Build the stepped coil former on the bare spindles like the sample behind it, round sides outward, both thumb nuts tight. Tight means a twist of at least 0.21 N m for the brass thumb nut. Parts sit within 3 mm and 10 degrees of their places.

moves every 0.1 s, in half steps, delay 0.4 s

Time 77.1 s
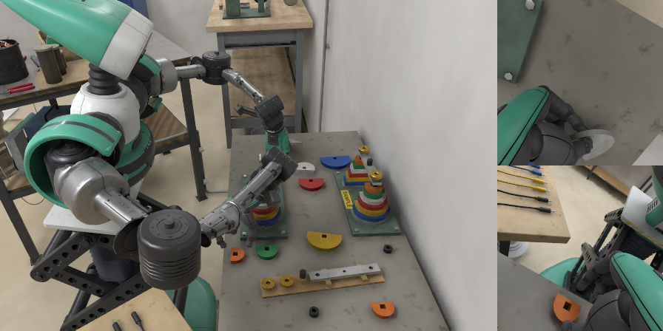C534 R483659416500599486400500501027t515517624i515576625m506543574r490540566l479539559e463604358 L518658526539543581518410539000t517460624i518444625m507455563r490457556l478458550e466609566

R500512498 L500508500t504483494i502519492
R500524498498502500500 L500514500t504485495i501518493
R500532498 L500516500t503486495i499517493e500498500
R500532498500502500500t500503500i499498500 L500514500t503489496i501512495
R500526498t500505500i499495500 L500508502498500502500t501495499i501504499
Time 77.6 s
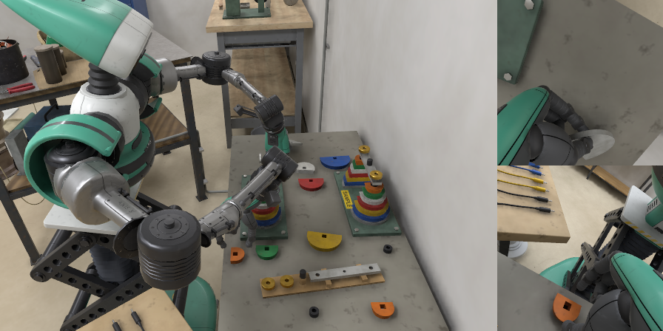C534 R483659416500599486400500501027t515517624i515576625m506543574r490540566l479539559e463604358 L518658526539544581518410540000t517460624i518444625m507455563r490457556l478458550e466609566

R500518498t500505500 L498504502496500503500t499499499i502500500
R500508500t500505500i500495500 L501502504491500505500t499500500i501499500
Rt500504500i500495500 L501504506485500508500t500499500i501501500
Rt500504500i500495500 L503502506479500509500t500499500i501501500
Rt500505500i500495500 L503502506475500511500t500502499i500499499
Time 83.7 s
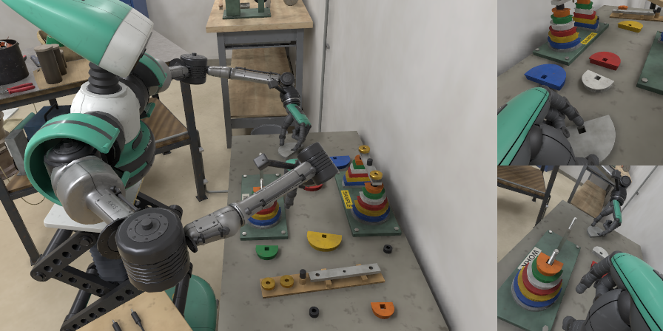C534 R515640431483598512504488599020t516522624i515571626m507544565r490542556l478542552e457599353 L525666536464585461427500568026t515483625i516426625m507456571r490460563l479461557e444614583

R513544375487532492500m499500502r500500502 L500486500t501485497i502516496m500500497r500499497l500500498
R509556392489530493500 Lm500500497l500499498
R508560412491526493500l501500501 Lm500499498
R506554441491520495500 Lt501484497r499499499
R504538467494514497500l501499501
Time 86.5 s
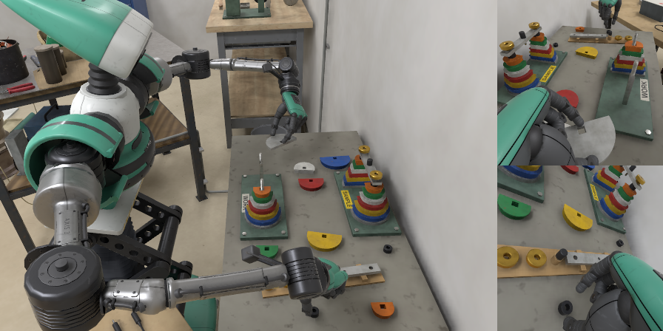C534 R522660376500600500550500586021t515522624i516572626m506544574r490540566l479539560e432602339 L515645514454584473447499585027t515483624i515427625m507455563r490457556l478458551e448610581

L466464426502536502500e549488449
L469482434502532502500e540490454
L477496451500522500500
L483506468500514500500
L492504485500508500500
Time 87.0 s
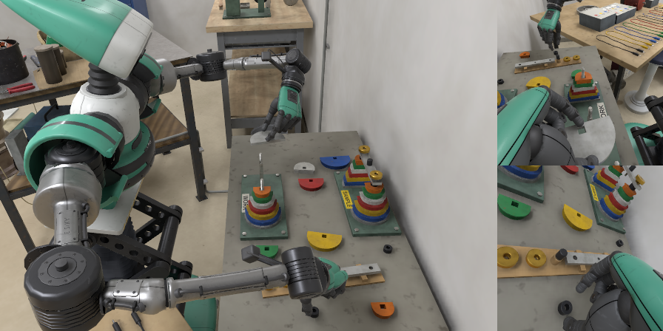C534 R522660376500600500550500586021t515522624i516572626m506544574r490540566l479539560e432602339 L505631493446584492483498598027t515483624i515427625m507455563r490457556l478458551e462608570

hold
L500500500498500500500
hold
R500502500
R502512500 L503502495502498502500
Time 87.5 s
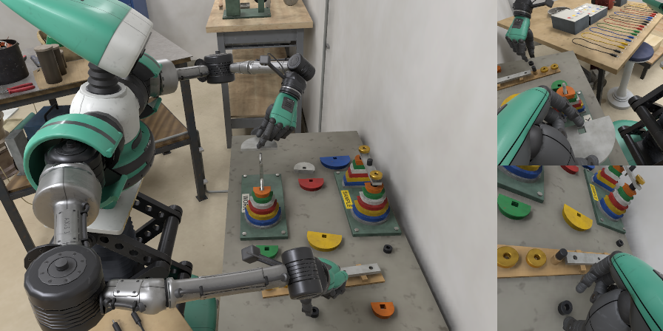C534 R522660376500600500550500586021t515522624i516572626m506544574r490540566l479539560e432602339 L501630484445584502498496600027t515483624i515427625m507455563r490457556l478458551e469608562

R504522501 L507506493505498503500
R504528501 L507514493t501485497i501514497m500500499
R502530502t500503500i499497500 L504522497
R500524500t500505500i499494500 L500534500
R500516500t500505500 L498542502
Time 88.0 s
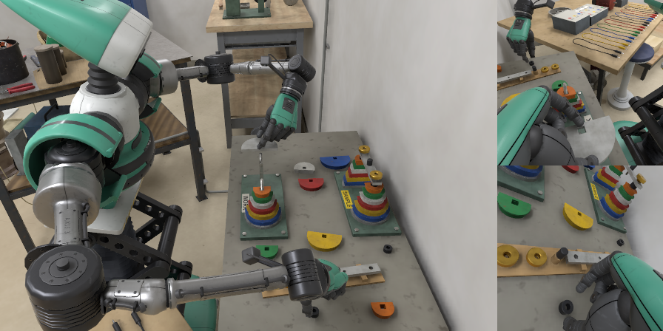C534 R523661376500600500550500586021t515522624i516572626m506544574r490540566l479539560e432602339 L501631484444583502497496600027t515483624i515427625m507455563r490457556l478458551e470608562

Rt500505500i500493500 L500546500
Rt500505500i500493500 L500548500
Rt500504500i501493500 L500558500
Rt500504500i501492500 L500570500e494520501
Rt500505500i501492500 L502580500
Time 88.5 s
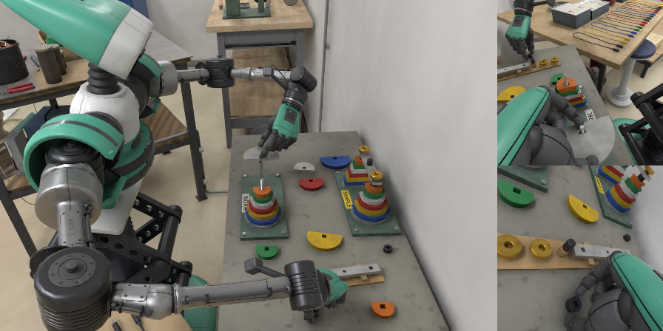C534 R523667376500600500550500586013t515527624i515567626m506544574r490540566l479539560e434604339 L502639483444583503497495600027t515483624i515426625m507455562r490457556l478458551e470611561

R498500500t500503499i501494498 L502578500
R498494502t501508497i502490496m500500498r500500498l500501498 L500562500500498498500
R497484506t501513495i502487494m501500497r500500497l501500497 L500542500t501486498i501513497
R496468517t502515495 Lt501490499i501508499m500500503r500501502l500501501
R492460527i502488496m500500497r500500497l501500497 Lt501498500i500499500m500501506r500501503l501501502
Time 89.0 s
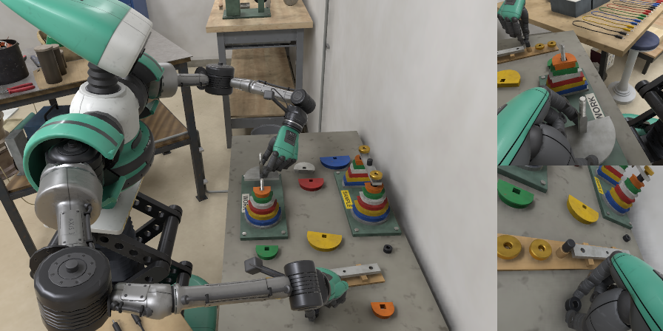C534 R523667376500600501550499586007t515530625i515561627m506544574r490540566l479539560e434604339 L502657483444582503498495600027t515483624i515426625m507455562r490457556l478458551e469616560

R487452540i502487496m500500497r500500497 Lt501504500i500493500m500503509r500502508l501502507
R485448551t501513497m500500497l500500498 L504496499t500505500i499492500m500501508r500501505l501502507
R482450559m500500497r500500497l500500498 L514486500t500506500i500493500m500500506
R482450563 L531474502t500501500i500499500r500500502
R481452565m500500497r500501497l500501498e502484500 L551472505500492500500t500505500i500495500l500500501
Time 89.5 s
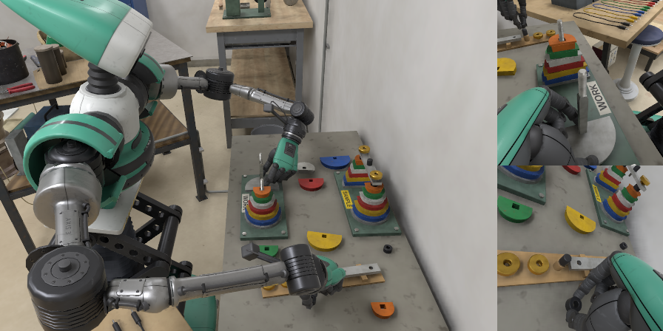C534 R522661380500600500550500586005t515531624i516560626m506544571r490540562l479539556e433603339 L502664483444583502497495600027t515483624i515426626m507456566r490458558l478459553e468620560

R479454566 L566474509500480500500t500506500i500494500r500500502l500500501
R479456568 L568480513500456498500r500500502e498484512
R479458569t502514496m500500497r499501498l500501498 L565484515501436496500e477484541
R478458572 L555488521501424496500r500501501e460488560
R477460570 L547492522501418496500e453490565
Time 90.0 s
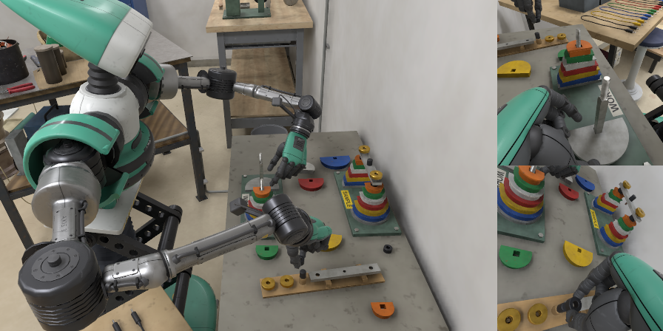C534 R517648396500600500551500586006t515531624i516559626m506544567r490540558l479540553e432600339 L510660484444583500493495600037t515489624i515417626m507457574r490459564l479461559e470619557

R477462570m500501499r500502499l500501499 L543494522501416496500e448486564
R478466572502500502500 L541498523501416496500e451482555
R478466574 L540496525501418496500e456476546
R478470574 L538496527503418495500
R476474574 L536496527504418497500
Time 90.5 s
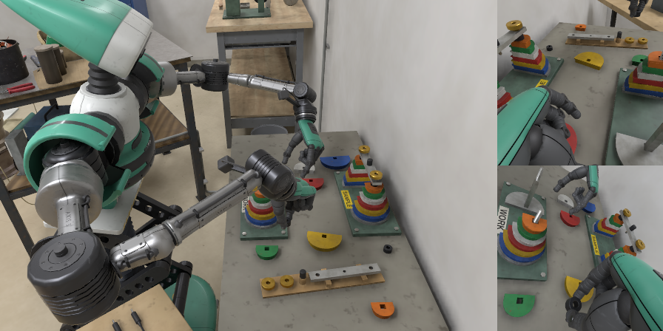C534 R512638412500600499551500586005t515531624i516559626m507544564r490541556l478541551e436597340 L525656487454585473443495582044t515494624i515413626m507457574r490460566l479461560e465615566

R476480574 L534496528504418499500
R478488572 L534494528506418499500
R481496565 L536490527506416499500
R483504553 L538488527506416499500
R487508540 L538488527506416501500
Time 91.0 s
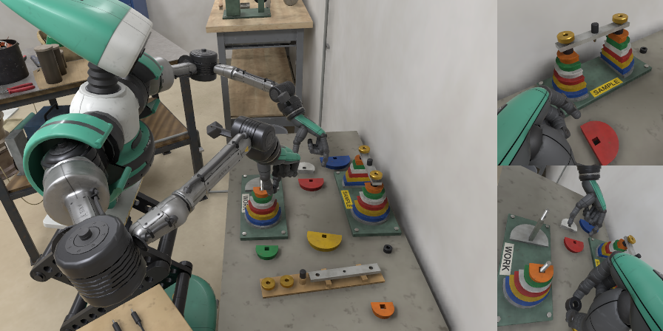C534 R505630433500600500551500586006t515531624i516559626m507545563r490543556l478542550e444594344 L537656494490587452401497515044t515494624i515413626m507457574r490460566l479461560e455610577

R490508528e516492512 L538492527506416501500e552502450
R495506519 L538496525506416503500e558500439
R497504508 L536506525506416503500e561504427
R498502502 L536514523505416505500e559510415
L531526518505418505500e556514407
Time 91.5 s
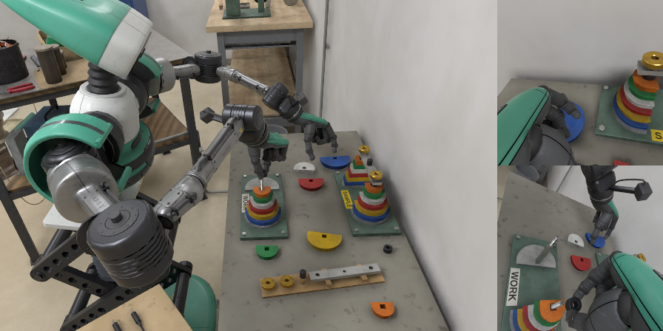C534 R500630447500600500551500586006t515531624i516559626m507545563r490543556l478542550e453592350 L548653502524589461417498444044t515494624i515413626m507457574r490460566l479461560e459610573

L524536513505422507500e549518402
L515536508503436506500e535518414
L508526503503454504500
L502512502502476502500
hold
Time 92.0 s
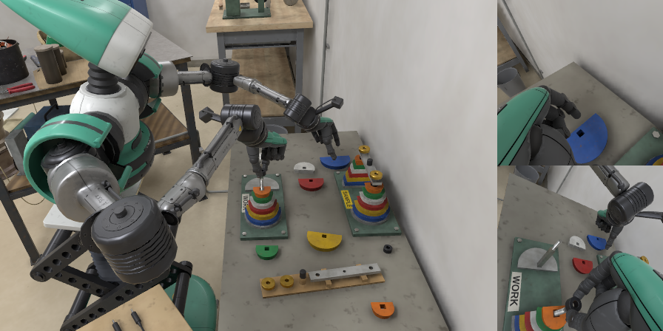C534 R500631449500600500551500586006t515531624i516559626m507545563r490543556l478542550e455591351 L558656509541590489476499403044t515494624i515413626m507457574r490460566l479461560e474611555

L498500500
hold
hold
hold
hold
L500498498
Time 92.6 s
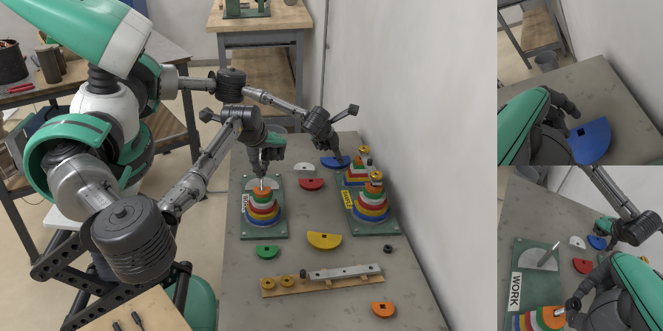C534 R500631449500600500551500586006t515531624i516559626m507545563r490543556l478542550e454591351 L559661510541591502504500400044t515494624i515413626m507457574r490460566l479461560e479614541

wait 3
R497504496 L497512505
R497508494 L493522511
R497516496 L495528509
R498522500 L499526504t500498500i500502500
R500532500498500500500 L498524502t500495500i500504500
R500536498 L498518500i500504500
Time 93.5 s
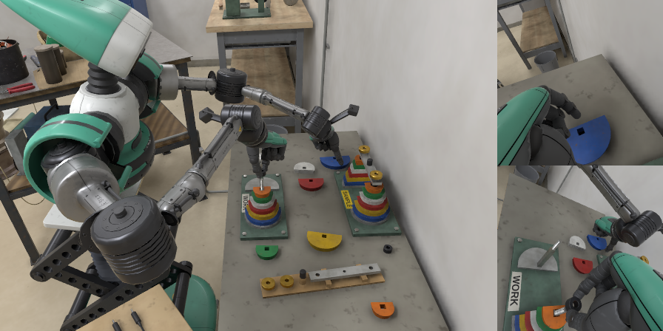C534 R500631449500600500551500586006t515531624i516559626m507545563r490543556l478542550e454591351 L559661510541591501503500400044t515494624i515413626m507457574r490460566l479461560e479615541

R500536500 L500508500t500496500i500505500
R500532500t502510497i502490497 Lt500496500i500505500
Rt501503499i501497499
Rt500499500i500501500 Lt500499500i500501500
Lt501495500i501506500m500500499r500500499l500500499
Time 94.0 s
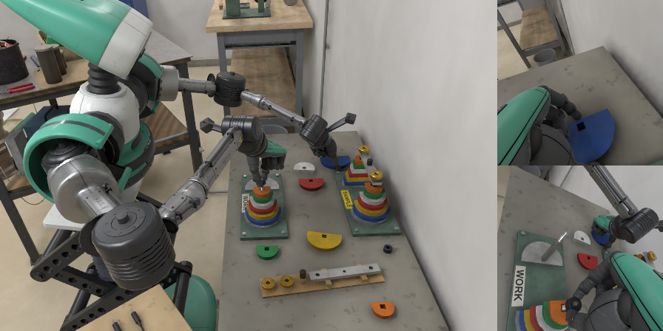C534 R500638448499600500551501586006t515531624i516559626m507545563r490543556l478542550e454594350 L559668511541591502503500400039t515490624i515416626m507457574r490460566l479461560e478618542

R502498498t499498500i499502500 L498496500t501489499i501511499m500500497r500500497l501500497
R511488492t500497500i500502500 L489482495t501487499i501513499
R522478485i500502500 L479466491500502500500t501486498i501514498m500500497r500500497
R535474477500506500500t500493500i500508499m500500502r500499502l500499501 L459454483500518500500t501486498i501514498m500500497r500500497l501500497e491480540
R545478472500516500500t500489500i499513499m500498506r500498506l501498505 L443450480500536500500m500500497
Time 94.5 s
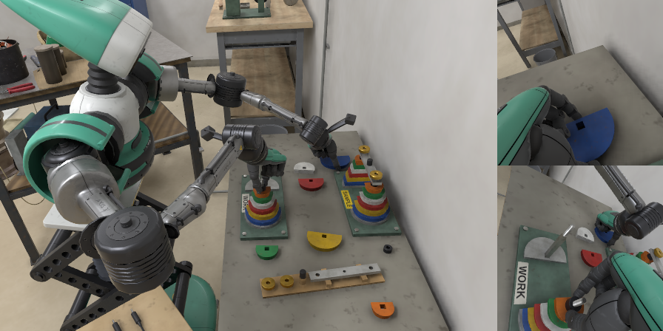C534 R500642448500600500551501586008t515530624i516561626m507545563r490543556l478542550e454595350 L559668511541591502503500400036t515489624i515418626m507457574r490460566l479461560e478618542

R548482469500536500500t500484500i500517500m500499504r500499505l500498504e495488497 L439452480500558500500t500487499m500500497r500500497
R545486472500554498500t500483500i500517500m500499508r500499503l501498506e498480502 L447456483500572500500m500500497r500500497l500500498
R539490474498568498500t500489500r500498503 L451460485500580500500
R533494477498572498500m500500505r500498504l501500504 L456460486500582500500m500500497r500499498l500499498
R531500476498576498500l500500502 L458462486500582502500
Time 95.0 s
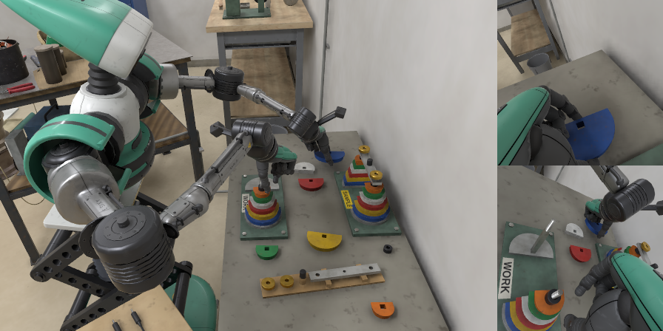C534 R507637444499600500555501584019t515523624i515569625m507545565r490542558l478541552e454594350 L551660508541591496491500400032t515486624i515421625m507457569r490460561l479461555e476615549

R531500477496576499500l500500502 L459460483498582500500e437476567
R531502476496576499500m500500501r500501501 L459458483498582500500m500499498r499499499l500499499e438472559
R529506476496576499500r500501501 L459458483498582500500e442474548
R527508474496576499500r500501501 L461456483498580500500
R526510472496576501500e538488541 L463456483498580500500m500499499r500499499l500499499
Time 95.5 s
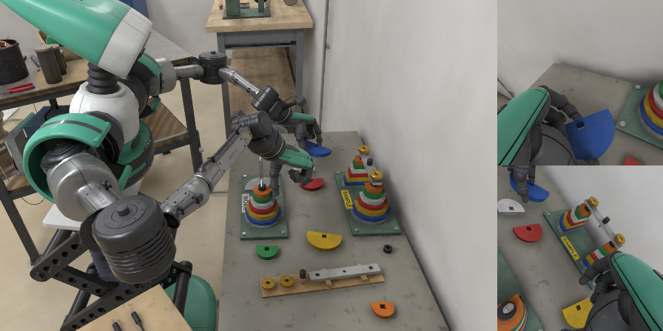C534 R517635437500600499592501539042t515507624i515586625m507544573r490539564l479539559e455591352 L538650502529592472429500429032t515486624i515421625m507457565r491459558l479460552e462609571

R524510470496576501500e536488543 L463456481498582498500
R524508468496576501500e537494547 L463458481498582498500
R524506468496574501500e535500546 L463460481498582500500
R524508468498574500500e533498548 L461460479498582500500
R524510470498576500500e527486547 L458462476498582500500
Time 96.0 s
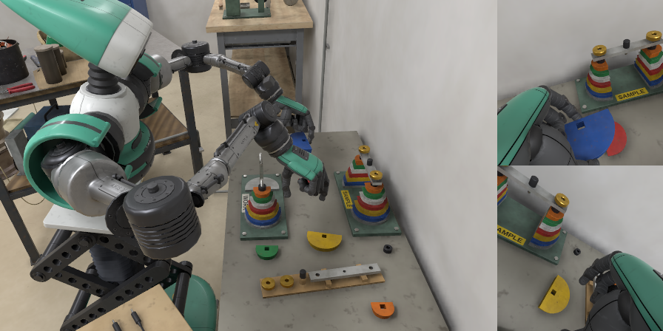C534 R525637430499600498596501472043t515507624i515586625m507544574r490540566l478539560e464588361 L527639497502592460400499494033t515486624i515421625m507455563r490459557l479459551e448603582

R520514471498576502500e526472555 L456466474498582500500
R517522473498574502500e522466558 L452476472498582500500
R515528478498574500500e523474561 L450486473498582500500
R512530484498572500500e520484560 L454504474500578500500
R509532489500568500500e522502554 L459520477500574500500
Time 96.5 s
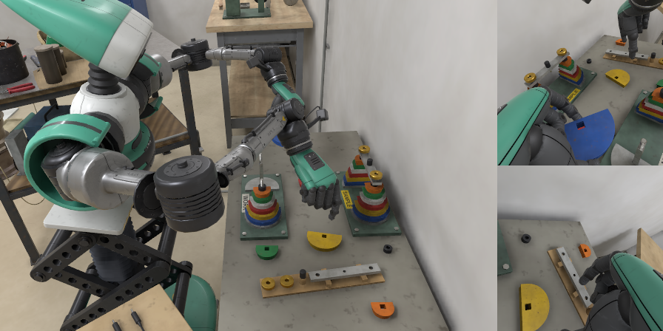C534 R531639422496600498557501418043t515507624i515586625m507544574r490540566l478539560e472586372 L516630492475592469422500562033t515486624i515421625m507455562r490458556l478458551e450602581

R507528493500554500500e516508542 L471526482500560502500
R503520495500540500500e510508529 L482520488500542500500
R500508498500522500500e505498520 L491510495500522500500
Re501500506 L494506499
hold
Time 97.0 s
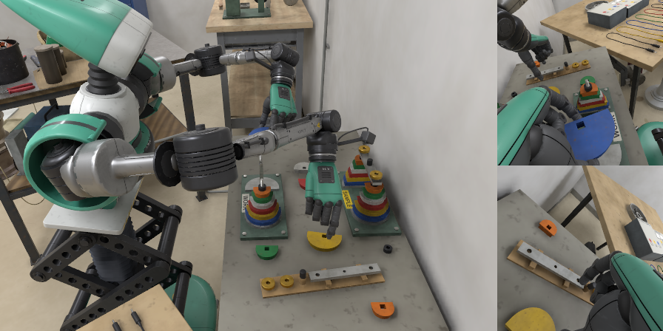C534 R535647417494600500495500400043t515507624i515586625m507544574r490540566l478539560e478581387 L503629486461592493481500598033t515486624i515421625m507455562r490458556l478458551e463605571

hold
R500500498
hold
R500502502 L504502497496498503500
R499508506 L507508493491498509500
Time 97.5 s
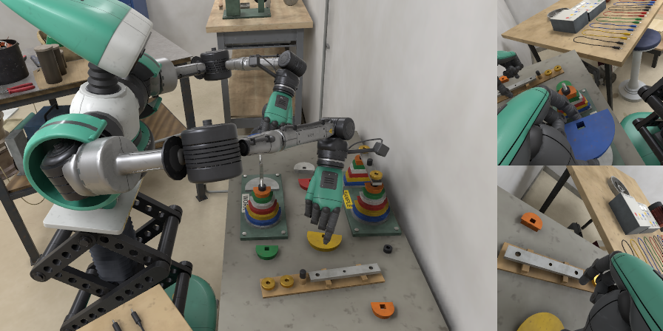C534 R535650417494600502476500403043t515507624i515586625m507544574r490540566l478539560e479582392 L500631485459591501501500600033t515486624i515421625m507455562r490458556l478458551e466606566

R500514512 L509514493491498509500
R500520516 L505520495495500505500
R501524520 L500526498
R499528522 L498534500
R499526520 L500538500
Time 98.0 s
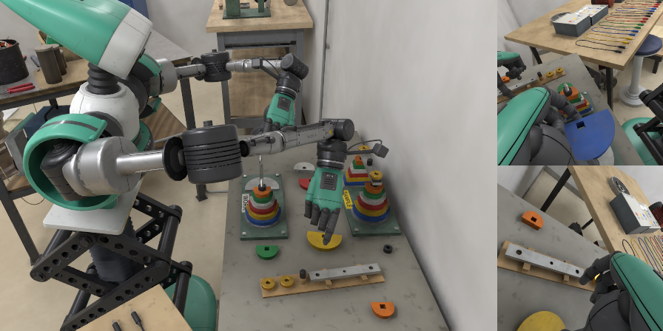C534 R535651417493600501476500403043t515507624i515586625m507544574r490540566l478539560e479583392 L501633484456590497500504600033t515486624i515421625m507455562r490458556l478458551e467607566

R500522516 L500542500
R500516512 L500550500
R499510510 L500560500t502487498r500499500
R499506506 L500570500
L500576500e494522499
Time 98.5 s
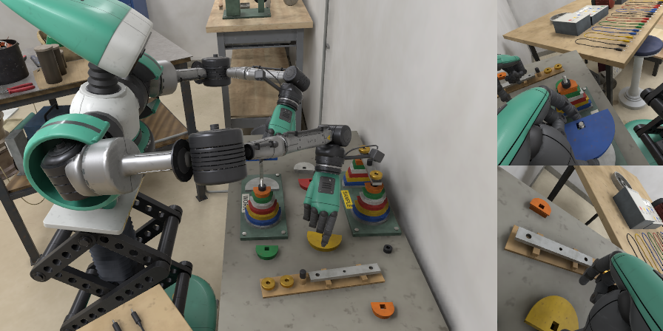C534 R535657422493600501476500403043t515507624i515586625m507544574r490540566l478539560e481586396 L502640483455589496500505600033t515486624i515421625m507455562r490458556l478458551e466611565

L502568500
L502550500
L500530500t500493500i500507500
Lt499500500i499500500
L500500500500498500500t500501500i500499500
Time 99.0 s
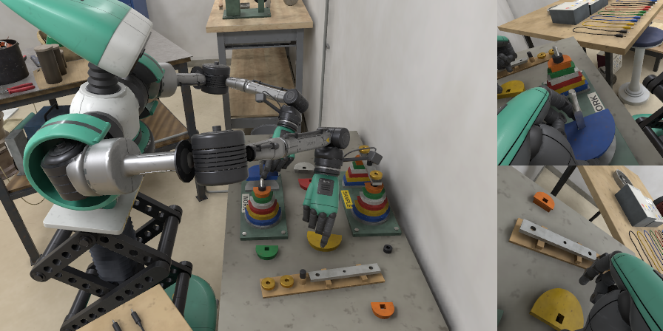C534 R535660424493600501476500403043t515507624i515586625m507544574r490540566l478539560e482588398 L502659483455589496500505600033t516486624i515421625m507455562r490457556l478458551e465617565

Lt500502500i500499500
L506490499t500502500i500498500
L518478500t500502500i500497500
L539470503500498500500t500503500
L559470506500492500500
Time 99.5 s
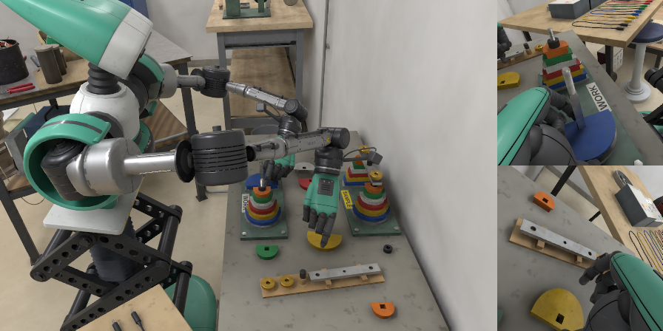C534 R535660424493600501476500403043t515507624i515586625m507544574r490540566l478539560e482588398 L502664483455589496500505600036t516488624i515419626m507455562r490457556l478458551e464620564

L573472516500476500500t500501500m500501505r500501502l500502504
L576474526502454498500m500502507r500502506l500501503e498480512
L572476538504438497500m500501508r500501504l501502506e479478537
L567476545504428497500m500500506r500501503e466478549
L563478550502424500500m500500505r500500502l500500503e461480552
